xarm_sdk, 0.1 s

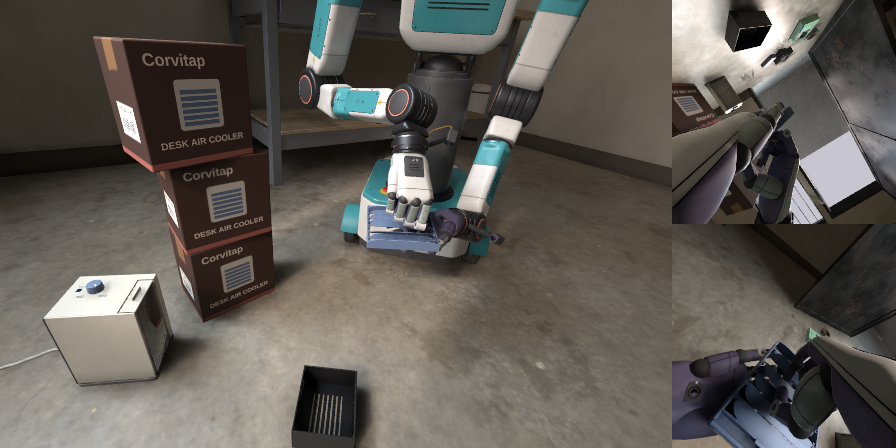R 369 -22 281, -8 -5 -100, 96 26 -9, 0, tips 18 35 104, 19 59 104, 7 32 73, -8 29 66, -17 31 59. L 366 19 332, 47 -21 86, -62 62 49, 27, tips 55 -104 74, 27 -141 91, 4 -151 96, -18 -142 92, -39 -121 80. Camera 919 -44 575, -85 -19 -49, -24 97 5
right.set_servo_cartesian([369.1, -22.4, 281.2, -174.9, 1.5, 105.2])
right.set_gripper_position(0)
right.move_thumb(17.9, 34.9, 104.4)
right.move_index(19.1, 58.9, 103.9)
right.move_middle(7.0, 32.5, 72.8)
right.move_ring(-7.7, 29.3, 66.4)
right.move_little(-17.1, 31.1, 58.8)
left.set_servo_cartesian([365.7, 18.9, 332.4, 29.7, 9.3, 50.3])
left.set_gripper_position(248)
left.move_thumb(55.2, -103.7, 74.1)
left.move_index(26.8, -141.3, 91.0)
left.move_middle(4.0, -150.6, 96.1)
left.move_ring(-17.5, -142.4, 91.8)
left.move_little(-39.3, -121.2, 80.1)

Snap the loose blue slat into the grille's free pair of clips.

right.set_servo_cartesian([368.6, -22.1, 279.4, -174.9, 1.5, 105.2])
right.move_thumb(17.6, 37.3, 102.6)
right.move_index(20.1, 53.4, 100.6)
right.move_middle(7.1, 32.4, 73.4)
right.move_ring(-7.8, 29.5, 65.2)
right.move_little(-16.5, 31.2, 59.6)
left.set_servo_cartesian([365.7, 18.9, 332.5, 29.7, 9.4, 50.3])
left.set_gripper_position(245)
left.move_thumb(54.8, -103.9, 74.2)
left.move_index(26.7, -140.8, 91.8)
left.move_middle(4.0, -150.2, 96.7)
left.move_ring(-17.5, -142.6, 91.8)
left.move_little(-39.5, -120.1, 81.1)
